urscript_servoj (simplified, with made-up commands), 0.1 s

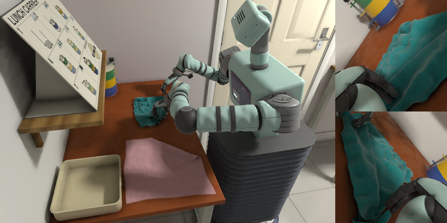R joints -10 39 31 139 85 -102 36, 346 -385 29, 0 0 -100, 99 14 0, 32, tips 13 17 104, 18 62 105, 4 62 105. L joints 98 10 -84 93 70 -88 112, 430 -179 25, 0 0 -100, -89 45 0, 25, tips 13 -20 104, 18 -58 105, 3 -58 105. Torso joints 174. Base. Camera 574 759 753, -15 -79 -59, -98 18 1
right: servoj([-0.1760, 0.6872, 0.5382, 2.4335, 1.4901, -1.7874, 0.6278])
right: rq_move(155)
right: set_thumb([0.013, 0.017, 0.104])
right: set_index([0.018, 0.062, 0.105])
right: set_middle([0.004, 0.062, 0.105])
left: servoj([1.7045, 0.1747, -1.4724, 1.6292, 1.2303, -1.5359, 1.9466])
left: rq_move(175)
left: set_thumb([0.013, -0.020, 0.104])
left: set_index([0.018, -0.058, 0.105])
left: set_middle([0.003, -0.058, 0.105])
set_torso([0.174])
set_base([0.000, 0.000, 0.0000])

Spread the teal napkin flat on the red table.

right: rq_move(182)
right: set_thumb([0.013, 0.021, 0.104])
right: set_index([0.018, 0.058, 0.105])
right: set_middle([0.004, 0.056, 0.105])
left: rq_move(201)
left: set_thumb([0.013, -0.024, 0.104])
left: set_index([0.018, -0.054, 0.105])
left: set_middle([0.003, -0.053, 0.105])
